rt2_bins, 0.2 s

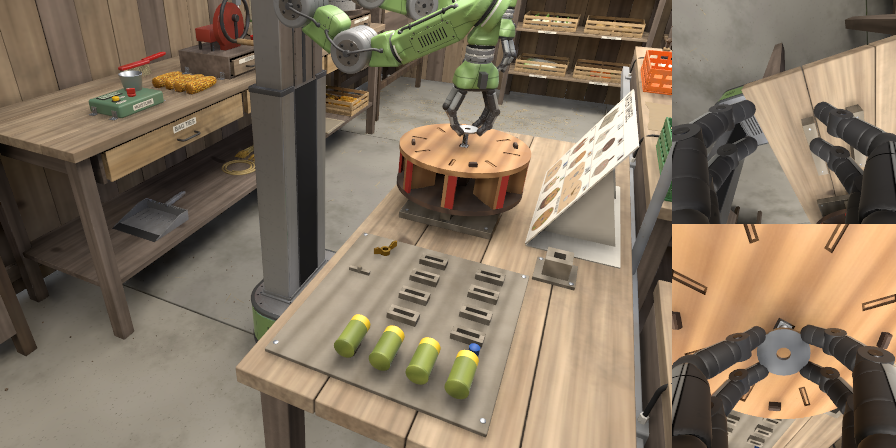R 474 -199 1015, 0 1 -100, 87 50 0, 28, tips 18 -22 146, 18 22 145, -18 22 146, -18 -22 146. L 399 443 1007, -4 -13 -99, 94 -34 0, 50, tips 18 33 147, 18 -33 147, -18 -33 146, -18 33 147. Base. Camera 684 -1319 1414, -37 77 -52, 90 44 1

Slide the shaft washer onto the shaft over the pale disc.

0 126 133 123 128 128 128 227 128 128 128 128 128 128 128 128 128 128 128 128 128 128 125 128 128 128 153 128 128 128 128 128 128 128 128 128 128 128 128 128 128 128
